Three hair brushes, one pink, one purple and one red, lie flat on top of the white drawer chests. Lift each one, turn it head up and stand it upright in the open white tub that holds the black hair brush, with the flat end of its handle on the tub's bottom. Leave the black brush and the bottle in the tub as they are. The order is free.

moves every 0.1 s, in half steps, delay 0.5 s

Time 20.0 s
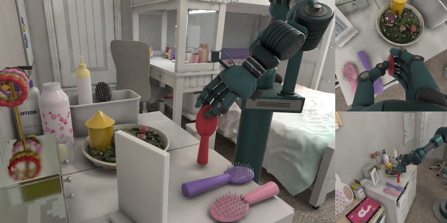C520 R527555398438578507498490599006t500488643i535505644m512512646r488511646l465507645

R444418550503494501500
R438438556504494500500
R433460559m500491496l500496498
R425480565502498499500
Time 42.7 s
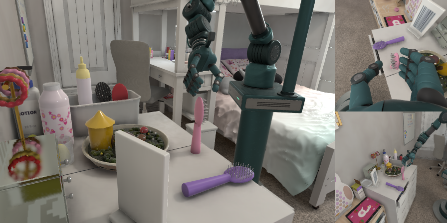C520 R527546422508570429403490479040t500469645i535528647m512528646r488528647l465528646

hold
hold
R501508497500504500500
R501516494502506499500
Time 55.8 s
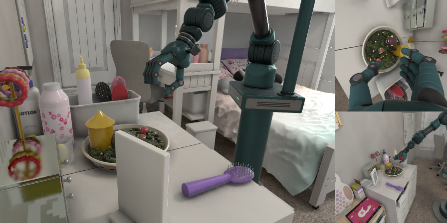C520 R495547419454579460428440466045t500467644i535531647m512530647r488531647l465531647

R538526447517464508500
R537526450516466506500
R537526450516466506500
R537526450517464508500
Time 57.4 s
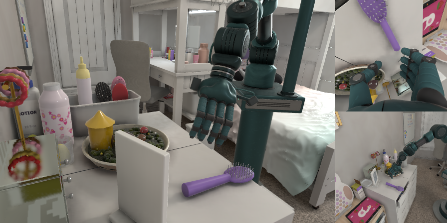C520 R525568378474590465511467406045t500467644i535531647m512530647r488531647l465531647

R501538497509478506500
R502526499505486504500
R498512501503494501500
hold
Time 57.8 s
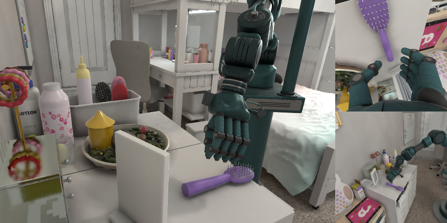C520 R530576371477593470535479409045t500467644i535531647m512530647r488531647l465531647

R500500500500500500500
hold
hold
R500508500
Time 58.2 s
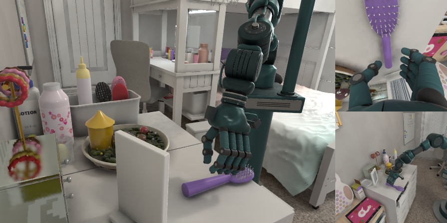C520 R530582371478593472546485413045t500467644i535531647m512530647r488531647l465531647

R498518501
R498532501
R498540501
R500540500
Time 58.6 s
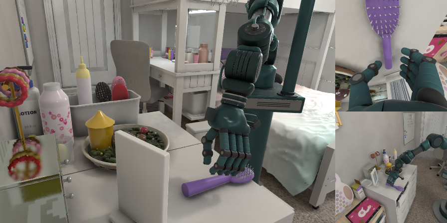C520 R530582371478593472546485413045t500467644i535531647m512530647r488531647l465531647

R500534500t500502500i500498500m500498500r500498500l500498500
R500524500t500505500i500495500m500495500r500494500l500495500
R500516500
Rt500502500i500499500m500499500r500499500l500499500
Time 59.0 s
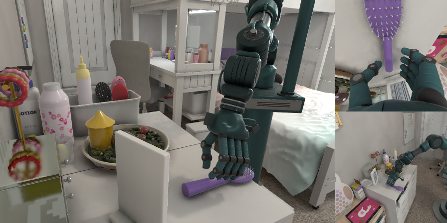C520 R530588371478593472546485413045t500467644i535531647m512530647r488531647l465531647

Rt500508498i500497499m500496499r500497499l500497499
Rt500503500i500497500m500497500r500497500l500497500
Rt500506500i500493500m500494500r500494500l500494500
Rt500507500i500491500m500492500r500491500l500491500
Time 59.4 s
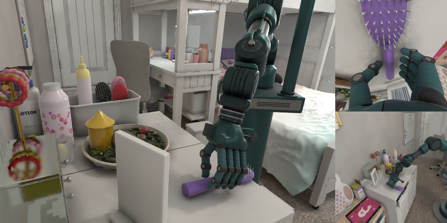C520 R530593371478593472546485413039t500470644i535527647m512527647r488527647l465527647

Rt500510500i500490500m500495500r500495500l500490500
Rt500504500i500495500m500495500r500495500l500495500
Rt500499500i500496500m500499500r500495500l500496500
Rt500505498i500498499m500496499r500496499l500499499
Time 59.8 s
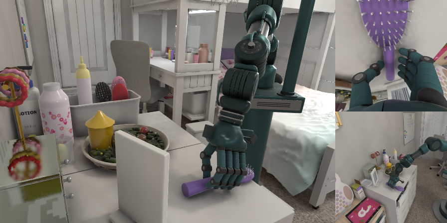C520 R530593371478593472546485413031t500474644i535524647m512523647r488523647l465524646

Rt500513495i500496498m500494498r500495498l500497499
Rt500519492i500495497m500493497r500494497l500495497
Rt500518493i500495498l500496499
Rt500517493i500494498m500492497r500492497l500495498
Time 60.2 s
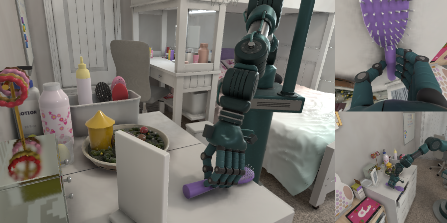C520 R530593371478593472546485413022t500478644i535517647m512519647r488518647l465516646

Rm500492498
Ri500493498r500491497
hold
R500498500
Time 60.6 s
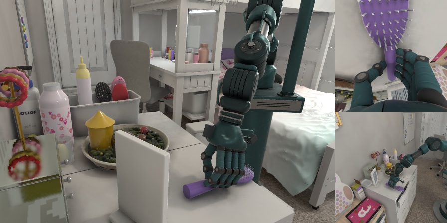C520 R530593371478593472546485413019t500480643i535516646m512518646r488517646l465515645

R500492500
R501478502
R498464504499502498500
R495454510497506492500
R492448521496512486500
R489446531493518481500
R486446537489522476500
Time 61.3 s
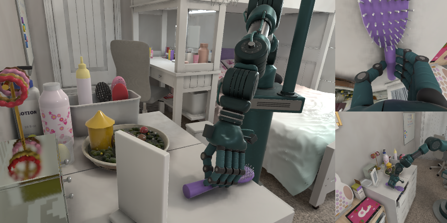C520 R530592371478593472546485413019t500480643i535516646m512518647r488517646l465515646

R480452546489524471500
R480458551490526469500
R479464556490526469500
R478470559489526471500
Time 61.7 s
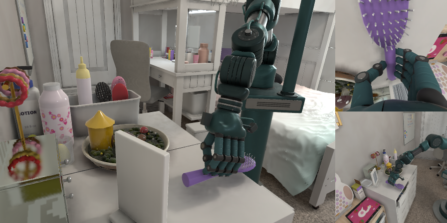C520 R529583374482594471540480411019t500480643i535516646m512518647r488517646l465515646

R475474561489526471500
R477476560488524470500
R475474561488524470500
R476476563488524470500
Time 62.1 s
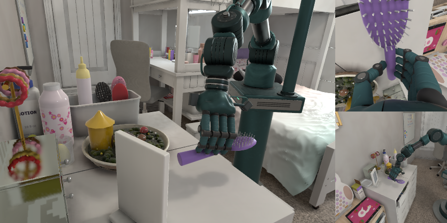C520 R526574383494594466519467407019t500480643i535516646m512518647r488517646l465514645

R478476562489526471500
R476476563489526471500
R478476562491526470500
R476476563488524470500
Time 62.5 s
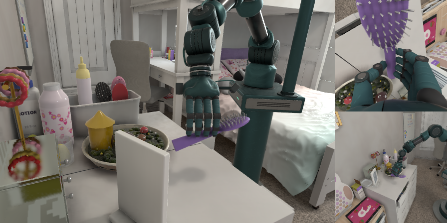C520 R521568395506590458495458409018t500481643i535516646m512518647r488517646l465513645

R478480562488524470500
R477488564488526470500t500516494m500491497l500497500
R476496563489526471500
R477504564489524471500
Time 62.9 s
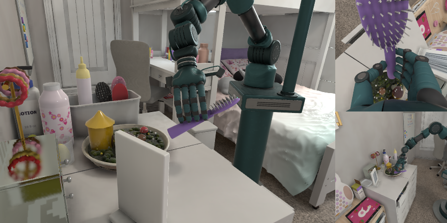C520 R517563407515585449471455416018t500481643i535516646m512518647r488517646l465513645

R477508564489524471500
R475512566488526470500
R477512564488526470500
R478512566489524471500
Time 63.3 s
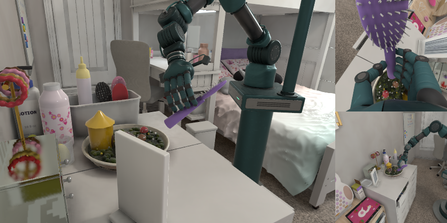C520 R512560420521576439447457427018t500481643i535516646m512518647r488517646l465513645

R476512567489524471500
R478512566489526471500
R477512564488526470500
R477512564488526470500
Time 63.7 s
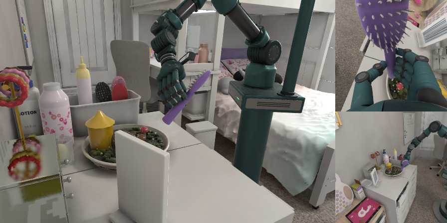C520 R508561433524566429427464442018t500481643i535516646m512518647r488516646l465513646

R477514564489524471500
R479514563489524471500
R479516561487522473500
R482522554487520475500
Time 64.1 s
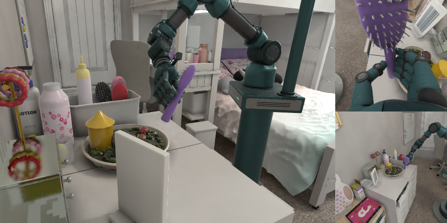C520 R503563446523555420412476459018t500481643i535516646m512518647r488516646l465513646

R487532539485516481500
R493542523484510486500
R496542512486504493500
R498532504489502498500
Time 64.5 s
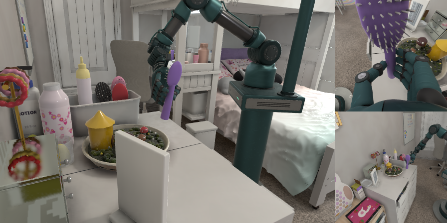C520 R499565459518544412403492476018t500481643i535516646m512518647r488516646l465513646

R498518501493500500500
R500508500
hold
R500500500
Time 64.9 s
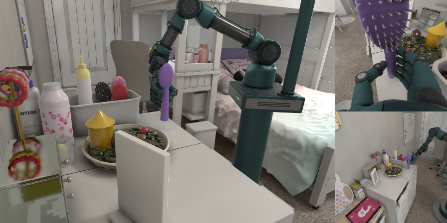C520 R496572466514533407401503486018t500481643i535516646m512518647r488516646l465513646

hold
Rm500490497l500496499
R500502500504500500500
R498506501509502499500
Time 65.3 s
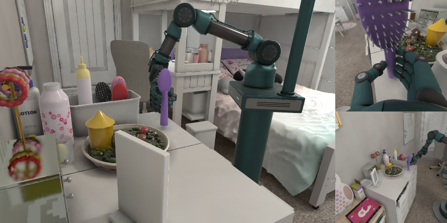C520 R496575466514529405401502486018t500481643i535516646m512518647r488516646l465513646

R498508501510502501500
R498512504510500501500
R498512501507500500500
R500508500t500512496i500495499m500492498r500494499l500497499
R502504499t500504499i500498500m500497500r500498500l500499500
Rt500499500i500501500m500501500r500501500l500501500
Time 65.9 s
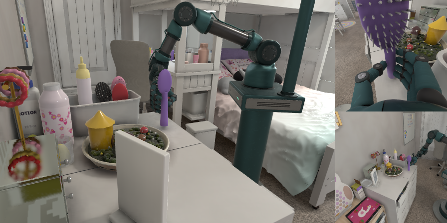C520 R496577466514533407401503487018t500481643i535516646m512518647r488516646l465513646

hold
Rm500501499r500501499l500502500
Rt500499500i500501500r500501500l500502500
Rt500497500i500503500m500503500r500503500l500504500
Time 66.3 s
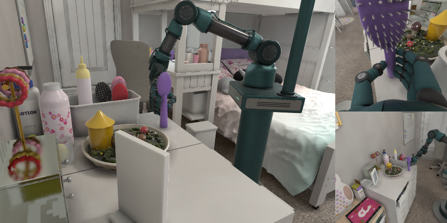C520 R496578466514536408401503487019t500480644i535516646m512518647r488516647l465512646

Rt500492500i500508500m500507500r500507500l500509500
Rt500489500i500511500m500509500r500510500l500514501
Rt500492500
Rr500506500
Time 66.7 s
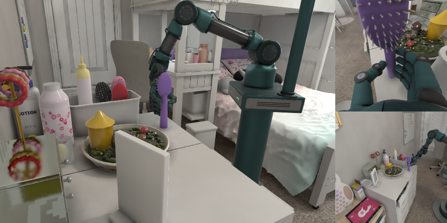C520 R496578466514536408401503487022t500479644i535517646m512519647r488518646l465514646

hold
hold
hold
hold
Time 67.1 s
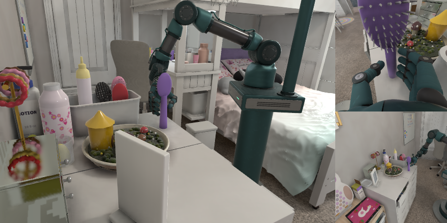C520 R496578466514536408401503487037t500471644i535526646m512527647r488526646l465525647

R499498506
R499496513503500501500
R496490527507500500500
R495484537511500502500
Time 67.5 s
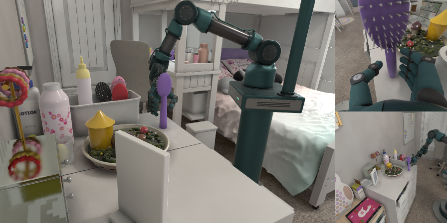C520 R496578466514536408401503487041t500469644i535529646m512529647r488529646l465528647

R492476543517500504500
R494466542521500503500
R495454537525504503500
R497446528525510503500
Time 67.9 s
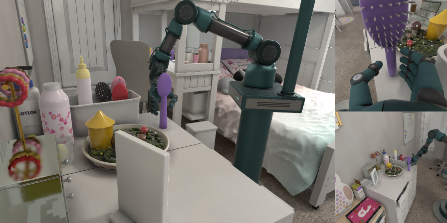C520 R495578469514538408401504487042t500469644i535529646m512529647r488529646l465528647

R502442515523518502500
R504442507519526500500
R509444499515532498500
R510446496513536499500
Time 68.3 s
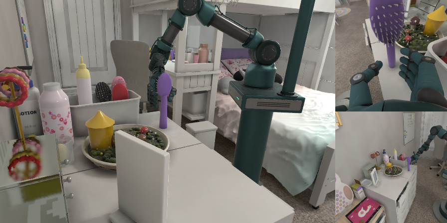C520 R494571477512550414401503489042t500469644i535529646m512529647r488529646l465528647

R508446495512536500500
R508446495512536500500
R510448494512538500500
R510446494512538500500
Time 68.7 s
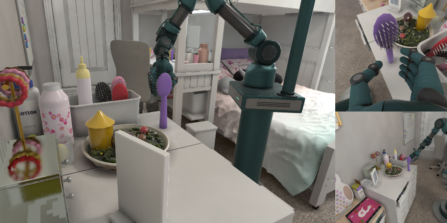C520 R494560480498561421400504505042t500469644i535529646m512529647r488529646l465528647

R509448492512538500500
R508452490512536500500t500501500i500499500m500499500r500499500l500499500
R509462485512536500500
R509472477512538500500
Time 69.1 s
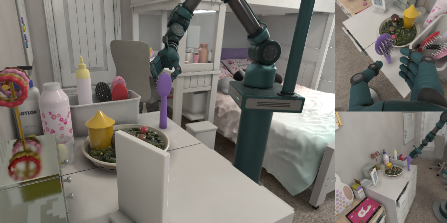C520 R496549479479567429405503531042t500469644i535529646m512529647r488529646l465528647

R511480469512538500500
R511488465512538500500
R512492464512538500500
R512492464512538500500
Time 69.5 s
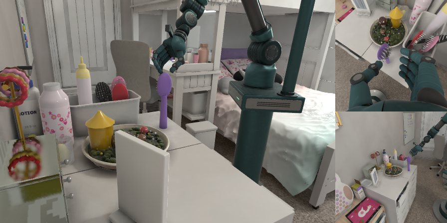C520 R497540477462572442416500554041t500469644i535528646m512528647r488529646l465528647

R511492465512536500500
R508494469510532501500
R507496477507522500500
R505498485504514500500
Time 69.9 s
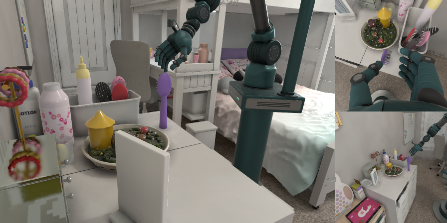C520 R499537471450576459433496574040t500470644i535528646m512528647r488528646l465528647

R501500494
hold
hold
R500500500
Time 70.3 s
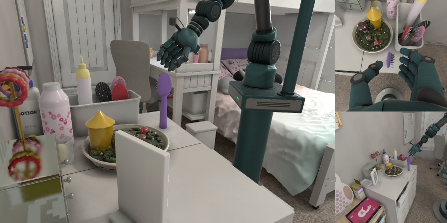C520 R501536465443578475450491586040t500470644i535528646m512528647r488528646l465528647

R500502500500502500500
R499508498
R495516496500504500500
R491528494500506500500
R487538491500508500500t500501500i500499500m500498500r500499500l500498500
R487542494t500504500i500495500m500494500r500495500l500495500
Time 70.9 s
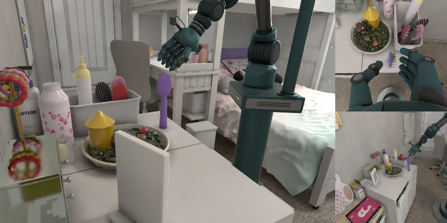C520 R501536464442579478453490588040t500470644i535528646m512528647r488528646l465528647

R487540494l500495500
R491530496t500504500i500495500m500495500r500495500l500495500
R493520497t500504500i500496500r500496500
Rt500501500i500499500r500500501l500499500
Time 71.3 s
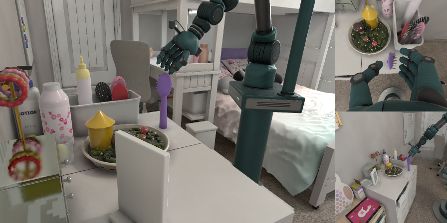C520 R500541463442579480456490589040t500470644i535528646m512528647r488528646l465527647

Rt500506499i500498500m500497499r500498500l500497499
R500500500t500502500i500499500m500499500l500499500
Rt500504500i500496500m500496500r500495500l500496500
Rt500504501i500495500m500495500r500495500l500496500
